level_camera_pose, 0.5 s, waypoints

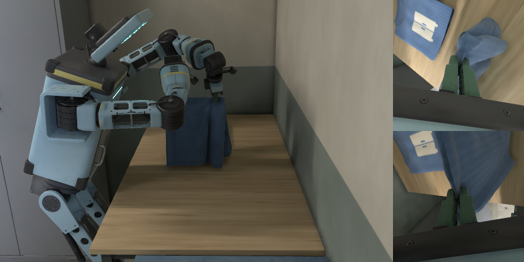R -98 515 1811, 2 87 50, -3 50 -87, 6. L 66 512 1807, 2 87 49, 14 48 -86, 5. Base. Camera 831, -1 34 94, 100 3 0
R476629703502587550497550413006 L517628702502587549514548414005 B500500500

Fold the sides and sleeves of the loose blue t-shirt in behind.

R475634697501589545497545411004 L516634695502589545513544411003
